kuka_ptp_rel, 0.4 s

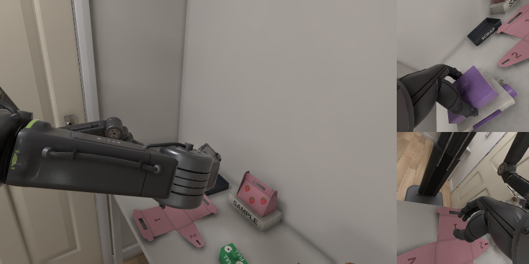R joints 73 25 -101 65 121 -75 -109, 479 -98 112, -1 0 -100, -76 65 0, 25, tips 12 20 104, 20 58 105, 5 58 105, -8 34 55, -18 33 50. L joints 12 26 -19 97 17 -64 19, 533 225 75, 0 -1 -100, -100 6 0, 69, tips 13 1 104, 20 -81 105, 6 -81 105, -8 -34 48, -18 -33 44. Torso joints 891. Base. Camera 149 -573 639, 60 68 -42, 77 -63 9

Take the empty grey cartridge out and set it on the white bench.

R: GRIP(25.6)
L: PTP_REL {A1 -1.14, A2 0.50, A3 -1.60, A4 7.24, A5 2.10, A6 0.02, A7 -2.55}
L: GRIP(54.4)
